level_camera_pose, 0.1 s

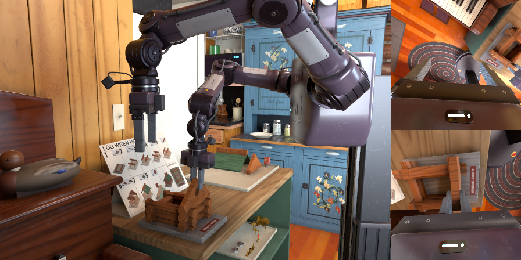R 4 350 1056, -2 100 4, 87 4 -50, 16. L -119 138 748, 0 100 0, 9 0 100, 110. Base. Camera 499, 0 14 99, 100 1 0
R501587514498600504587504450016 L470534437500600500509500600110 B500500500

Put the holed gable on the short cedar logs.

R500588515500600500587500450000
